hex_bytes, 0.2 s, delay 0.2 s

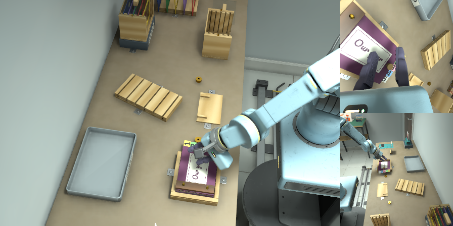R 95 945 612, -67 73 12, -57 -61 54, 33. Camera 1859, 2 78 62, 100 -3 0

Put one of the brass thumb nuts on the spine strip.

7217E87EB7E081032E8B2
